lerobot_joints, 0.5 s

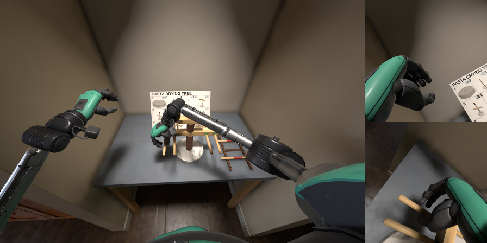R joints 49 25 -53 90 62 -78 -29, 472 -30 195, -2 -19 -98, 24 95 -19, 19, tips 15 30 125, 24 63 125, 6 64 126, -10 40 63, -22 39 56. L joints 14 37 -14 122 29 -32 20, 547 134 402, 68 -39 -63, -61 19 -77, 20, tips 15 -30 125, 21 -64 125, 4 -64 125, -12 -65 122, -28 -67 109. Torso joints 365. Base. Head -15 40. Camera 93 -21 670, 72 -19 -67, -25 -97 1
{"right_j1.pos": 48.7, "right_j2.pos": 25.0, "right_j3.pos": -53.3, "right_j4.pos": 90.2, "right_j5.pos": 62.0, "right_j6.pos": -78.2, "right_j7.pos": -28.6, "right_grip.pos": 20, "right_thumb_x.pos": 14.8, "right_thumb_y.pos": 29.8, "right_thumb_z.pos": 124.5, "right_index_x.pos": 24.1, "right_index_y.pos": 63.2, "right_index_z.pos": 125.1, "right_middle_x.pos": 6.1, "right_middle_y.pos": 64.0, "right_middle_z.pos": 125.9, "right_ring_x.pos": -9.8, "right_ring_y.pos": 40.0, "right_ring_z.pos": 62.6, "right_little_x.pos": -21.9, "right_little_y.pos": 39.2, "right_little_z.pos": 56.4, "left_j1.pos": 14.3, "left_j2.pos": 36.7, "left_j3.pos": -14.0, "left_j4.pos": 122.2, "left_j5.pos": 29.1, "left_j6.pos": -31.7, "left_j7.pos": 19.7, "left_grip.pos": 20, "left_thumb_x.pos": 14.6, "left_thumb_y.pos": -29.6, "left_thumb_z.pos": 124.6, "left_index_x.pos": 21.0, "left_index_y.pos": -64.1, "left_index_z.pos": 125.4, "left_middle_x.pos": 4.1, "left_middle_y.pos": -64.1, "left_middle_z.pos": 125.3, "left_ring_x.pos": -12.4, "left_ring_y.pos": -64.8, "left_ring_z.pos": 121.7, "left_little_x.pos": -27.6, "left_little_y.pos": -67.1, "left_little_z.pos": 109.4, "t1.pos": 365.3, "forward.pos": 0.0, "left.pos": 0.0, "turn_left.pos": 0.0, "pan.pos": -14.6, "tilt.pos": 40.4}

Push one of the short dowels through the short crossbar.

{"right_j1.pos": 50.6, "right_j2.pos": 24.3, "right_j3.pos": -52.6, "right_j4.pos": 91.4, "right_j5.pos": 62.7, "right_j6.pos": -80.7, "right_j7.pos": -26.9, "right_grip.pos": 20, "right_thumb_x.pos": 14.8, "right_thumb_y.pos": 29.1, "right_thumb_z.pos": 124.5, "right_index_x.pos": 24.1, "right_index_y.pos": 63.3, "right_index_z.pos": 125.1, "right_middle_x.pos": 6.1, "right_middle_y.pos": 64.0, "right_middle_z.pos": 124.9, "right_ring_x.pos": -9.8, "right_ring_y.pos": 40.0, "right_ring_z.pos": 66.0, "right_little_x.pos": -21.4, "right_little_y.pos": 39.5, "right_little_z.pos": 59.4, "left_j1.pos": 14.3, "left_j2.pos": 36.6, "left_j3.pos": -14.1, "left_j4.pos": 122.2, "left_j5.pos": 29.1, "left_j6.pos": -31.7, "left_j7.pos": 19.7, "left_grip.pos": 21, "left_thumb_x.pos": 14.7, "left_thumb_y.pos": -28.8, "left_thumb_z.pos": 124.9, "left_index_x.pos": 20.9, "left_index_y.pos": -64.7, "left_index_z.pos": 125.8, "left_middle_x.pos": 4.1, "left_middle_y.pos": -64.2, "left_middle_z.pos": 125.4, "left_ring_x.pos": -12.4, "left_ring_y.pos": -64.7, "left_ring_z.pos": 121.8, "left_little_x.pos": -27.5, "left_little_y.pos": -67.6, "left_little_z.pos": 109.4, "t1.pos": 365.3, "forward.pos": 0.0, "left.pos": 0.0, "turn_left.pos": 0.0, "pan.pos": -14.7, "tilt.pos": 40.4}
